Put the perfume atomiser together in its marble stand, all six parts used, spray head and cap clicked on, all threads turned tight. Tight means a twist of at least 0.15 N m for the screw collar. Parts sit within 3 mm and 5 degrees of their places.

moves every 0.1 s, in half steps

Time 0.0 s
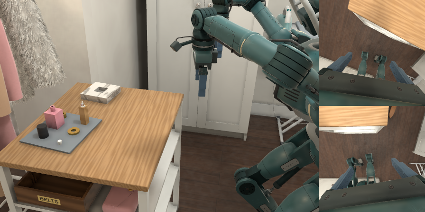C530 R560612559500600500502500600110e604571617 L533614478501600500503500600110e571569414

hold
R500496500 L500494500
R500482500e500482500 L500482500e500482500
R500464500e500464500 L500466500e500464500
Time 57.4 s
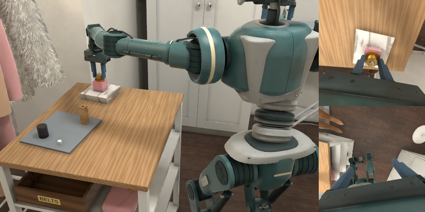C530 R625591586500600499597500524110e693551558 L430654588500600500404501527038e461591520

L501498502500384500500
L500502500500384500500
L500500500500384500500
L499500498500384500500
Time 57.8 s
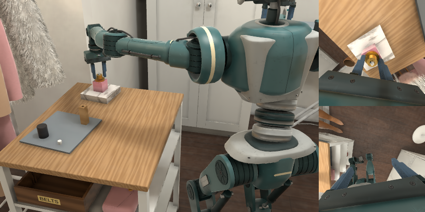C530 R625591586500600499597500524110e693551558 L430654588501600500415500447038e461590520

L500500500500384500500
L500500500500384500500
Re499500498 L500500500500384500500e501492502
L500500500500384500500
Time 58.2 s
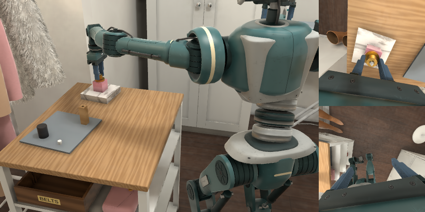C530 R625591586500600499597500524110e693551558 L430654588500600500482500402038e461590520

L500500500500384500500
L500500500500384500500
L500500500500384500500
L500500500500384500500
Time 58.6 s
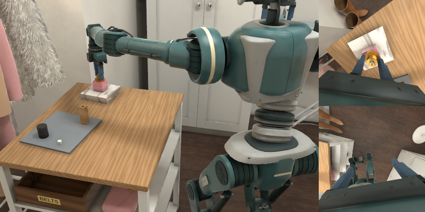C530 R625591586500600499597500524110e693551558 L430654588500600500561500421038e461589520

L500500500500384500500
L500500500500384500500
L500500500500384500500
L500500500500392500500
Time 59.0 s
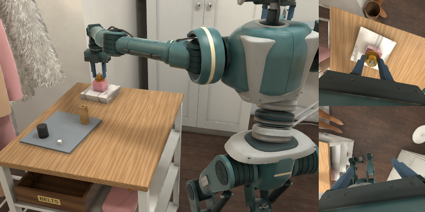C530 R625591586500600499597500524110e693551558 L430654588500600500600500491038e461589520

L500500500500430500500
L500500500500472500500
hold
L500500500500500500462
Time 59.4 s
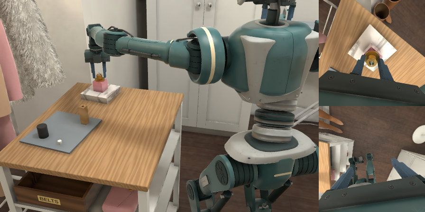C530 R625591586500600499597500524110e693551558 L430654588500600500599500513038e461589520

hold
hold
hold
L500500500500508500500
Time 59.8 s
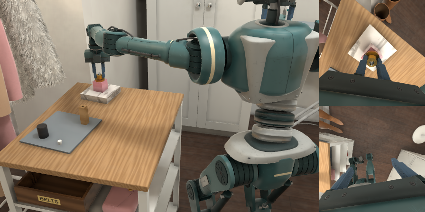C530 R625591586500600499597500524110e693551558 L430654588500600500599500512027e461589520

Re498500501 L500500500499546498500e501494502
L500500500499588498500
L500500500500612500500
L502500499500616500500
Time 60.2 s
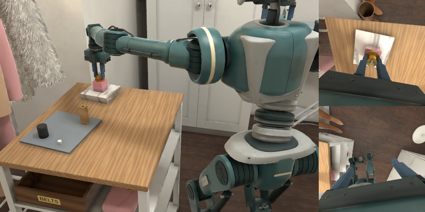C530 R625591586500600499597500524110e693551558 L430654588500600500588500452027e461589521

L500500500500616500500
L500500500500616500500
L500500500498618501500
L500500500498616501500
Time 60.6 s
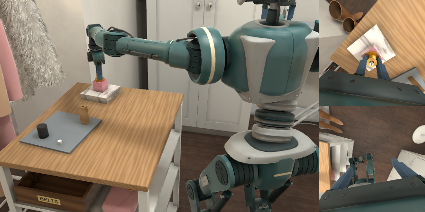C530 R625591586500600499597500524110e693551558 L430654588500600499523499403027e461590520

L500500500500616500500
L500500500500616500500
L500500500500618500500
L500500500500616500500
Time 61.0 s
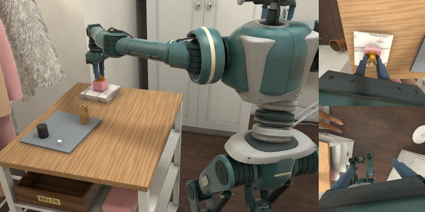C530 R625591586500600499597500524110e693551558 L430654588500600499443500418027e461590520

L498500501500616500500e498496501
L498500501500616500500
L498500501500618500500
L500500500501618502500
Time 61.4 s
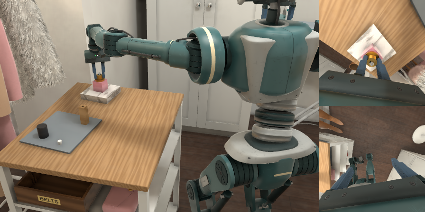C530 R625591586500600499597500524110e693551558 L430654588501600499401501487027e461590521

L500500500501616502500
L501500502500616500500
L499500503500616500500
L501500502500616500500
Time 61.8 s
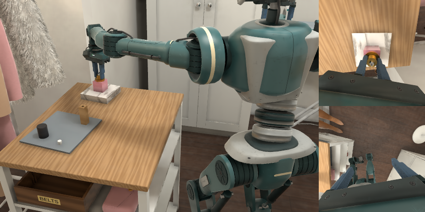C530 R625591586500600499597500524110e693551558 L430654588500600499424501565027e461591521

L501500502502616499500
L501500502502618499500
L501500502500618500500
L501500502500616500500
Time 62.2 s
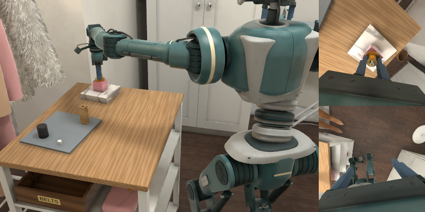C530 R625591586500600499597500524110e693551558 L430655588500600499497501600027e461591520

L501500502500616500500e498494501
L500500500502616499500
L500500500499618498500
L500500500499610498500
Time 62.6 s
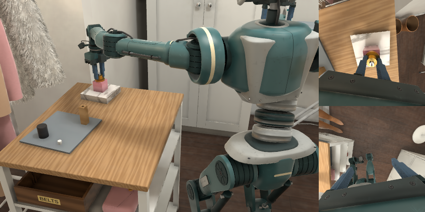C530 R625591586500600499597500524110e693551558 L430655588500600499572501570027e461591520

L501500502500570500500
hold
L500500500500504500500
hold
hold
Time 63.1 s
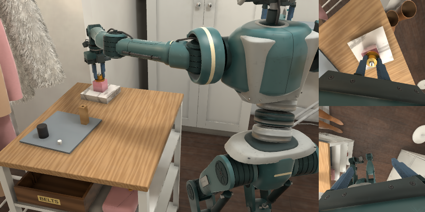C530 R625591586500600499597500524110e693551558 L430655588500600499585501553027e461591521

L502500499502500499511
hold
L500500500500500500500
hold
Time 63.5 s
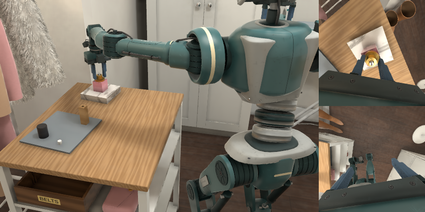C530 R625591586500600499597500524110e693551558 L430655588500600499585500553038e461591520

L500500500500494500500
L500500500500458500500
L500500500500420500500
L500500500500398500500
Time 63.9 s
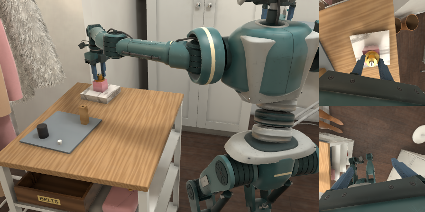C530 R625591586500600499597500524110e693551558 L430655588500600499559500581038e461591520

L500500500500396500500
L500500500500396500500
L500500500500394500500
L500500500500394500500
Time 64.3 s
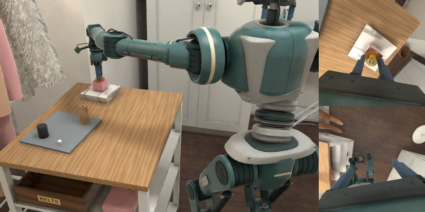C530 R625591586500600499597500524110e693551558 L430655588500600499487501599038e461591520

L500500500500396500500e500494500
L500500500500396500500
L500500500501396502500
L500500500501394502500
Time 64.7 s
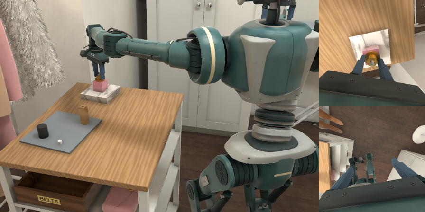C530 R625591586500600499597500524110e693551558 L430655588500600499423500564038e461591521

L500500500500394500500
L500500500502394499500
L500500500500396500500
L500500500500396500500
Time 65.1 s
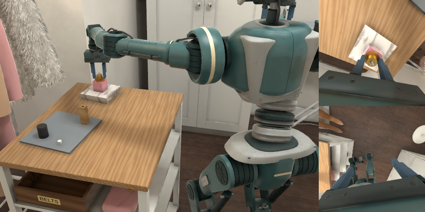C530 R625591586500600499597500524110e693551558 L430655588500600499400500494038e461591520

L500500500500402500500e498494501
L500500500500436500500
hold
hold
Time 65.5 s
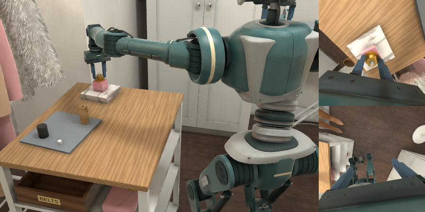C530 R625591586500600499597500524110e693551558 L430655588500600499410500457038e461590521

L500500500500500500462
hold
hold
hold
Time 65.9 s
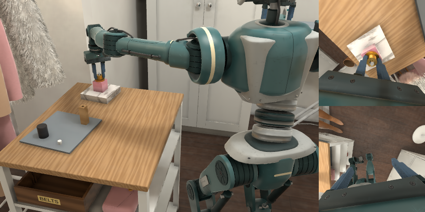C530 R625591586500600499597500524110e693551558 L430655588500600499410500457027e461590521

L500500500500508500500
L500500500500542500500
L500500500500580500500
L500500500500602500500
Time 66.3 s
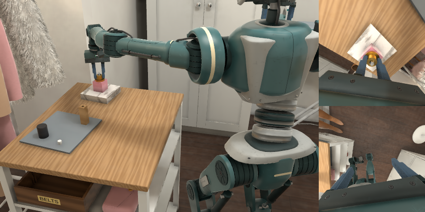C530 R625591586500600499597500524110e693551558 L430655588500600499400500494027e461590521

L500500500500604500500
L500500500500604500500
L500500500500604500500
L500500500500606500500
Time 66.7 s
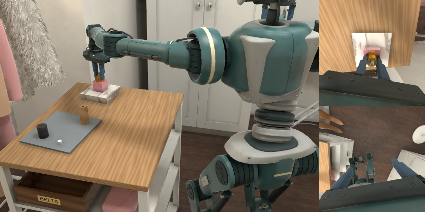C530 R625591586500600499597500524110e693551558 L430655588500600499423501564027e461591520

L500500500500606500500
L500500500500606500500
L500500500500606500500
L500500500500604500500e498494501
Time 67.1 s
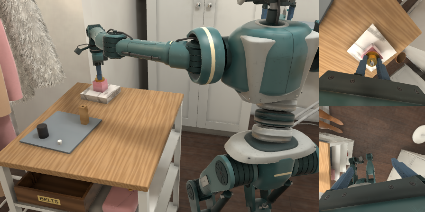C530 R625591586500600499597500524110e693551558 L430655588500600500487500599027e461592520

L500500500500606500500
L500500500500608500500
L500500500500606500500
L500500500500606500500
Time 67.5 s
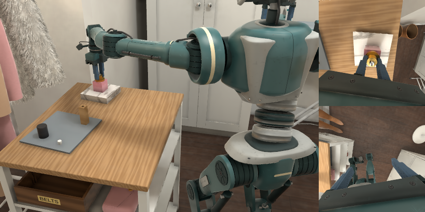C530 R625591586500600499597500524110e693551558 L430655588500600500558500582027e460591520

L500500500500602500500
L500500500500568500500
hold
L500500500500506500500
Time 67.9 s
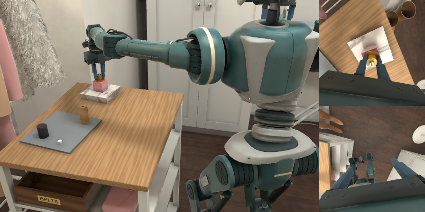C530 R625591586500600499597500524110e693551558 L430655588500600500584500554027e460591520

hold
hold
L500500500500500500516
hold
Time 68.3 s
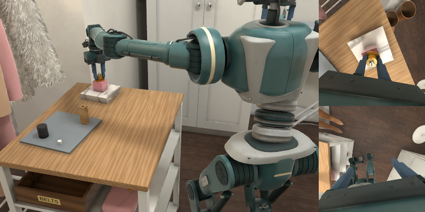C530 R625591586500600499597500524110e693551558 L430655588500600500584500554033e460591520

hold
hold
hold
hold
L501470497500494500500
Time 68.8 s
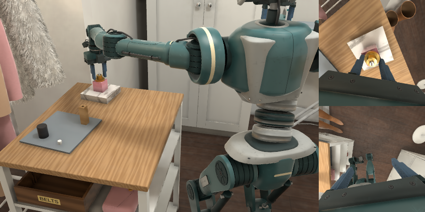C530 R625591586500600499597500524110e693551558 L430654588500600500584500554043e460591520

L500436493500486500500
L500410476500476500500
L500410454500472500500
L499428426500470500500
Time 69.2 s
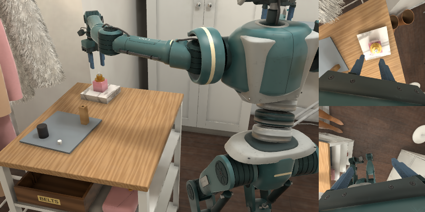C530 R625591586500600499597500524110e693551558 L430637582500600500574500567043e458586513

L498452405499472498500
L498478393499474498500
L494494388499476498500
L489502387499476498500
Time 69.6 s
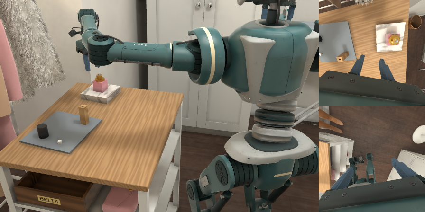C530 R625591586500600499597500524110e693551558 L429632560500600500560500580043e453586492

L483502386499478498496
L476502389499478498500
L467502390499478498495
L462508393499476498500
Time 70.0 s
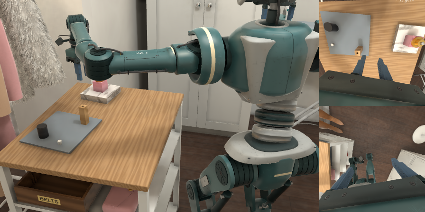C530 R625591586500600499597500524110e693551558 L423632536501600500546500589035e455590472

L461514396500476500500e521520431
L462528398500476500500e523524434
L466540403500476500497e525526437
L469556408500476500500
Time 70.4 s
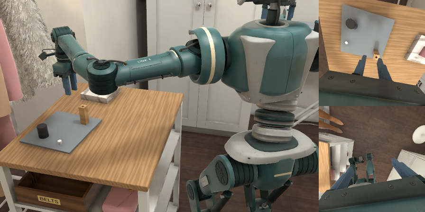C530 R625591586500600499597500524110e693551558 L416639516501600501530499595032e459594457

L474566411498476501500
L477572416497476499500
L480576420500476500500
L482580423500476500500e523514465
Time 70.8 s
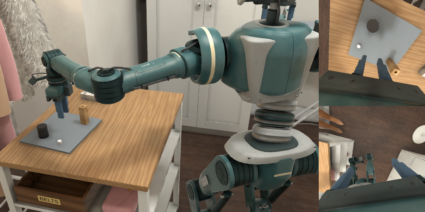C530 R625591586500600499597500524110e693551558 L411654498501600500513500599032e464597447

L485580428500478500500e518516473
L487568441500482500500e515512480
L491552455498486501500e512506485
L495528475e506506494
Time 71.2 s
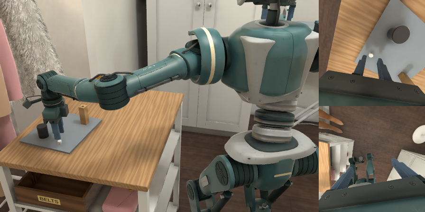C530 R625591586500600499597500524110e693551558 L409667487501600499501501600032e467599443

hold
hold
hold
L498514501
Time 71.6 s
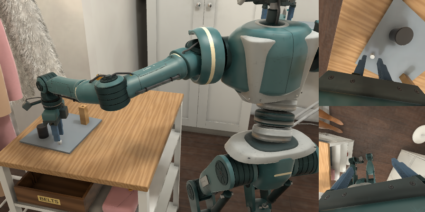C530 R625591586500600499597500524110e693551558 L408668486500600499501501600032e468600443

L497528502
L497534502
L499530503
L501518502
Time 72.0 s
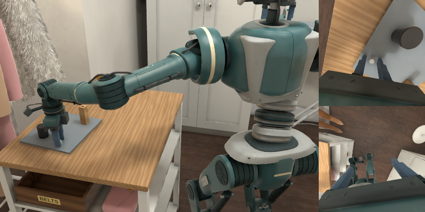C530 R625591586500600499597500524110e693551558 L408674487501600499501501600032e466600444

L500506500
hold
hold
L500500500501498502468
hold
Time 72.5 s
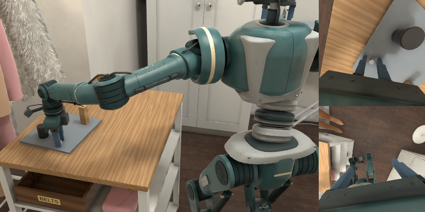C530 R625591586500600499597500524110e693551558 L408675487500600500500500600025e467600444

L500500500500500500500
hold
hold
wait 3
L503476515
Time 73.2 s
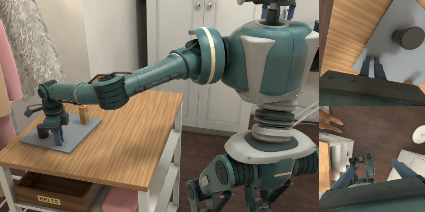C530 R625591586500600499597500524110e693551558 L408675487500600500500500600014e467600444

L507450532
L511426548e496492505
L512416554e490496514
L513410559e486494522
